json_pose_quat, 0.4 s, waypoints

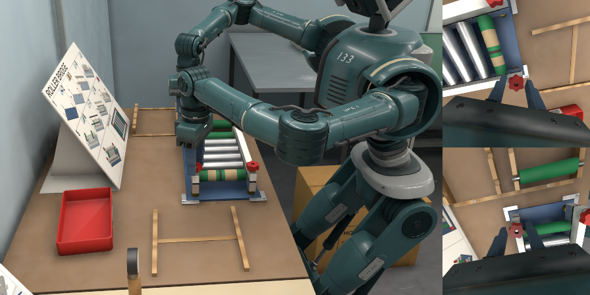R 483 -147 91, 1 0 -100, -100 -3 -1, 39. L 484 143 91, -1 0 -100, 44 90 0, 39. Base. Camera 557 1135 647, -12 -88 -45, -99 12 3
{"right": {"position": [0.483, -0.147, 0.091], "rotation": [0.003, -0.718, 0.696, -0.001], "gripper": 0.039}, "left": {"position": [0.484, 0.143, 0.091], "rotation": [0.003, -0.227, -0.974, 0.001], "gripper": 0.039}, "base": [0.000, 0.000, 0.000]}

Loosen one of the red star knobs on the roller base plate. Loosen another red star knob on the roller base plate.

{"right": {"position": [0.484, -0.147, 0.091], "rotation": [0.005, -0.356, 0.935, 0.000]}, "left": {"rotation": [0.003, -0.620, -0.784, 0.000]}}
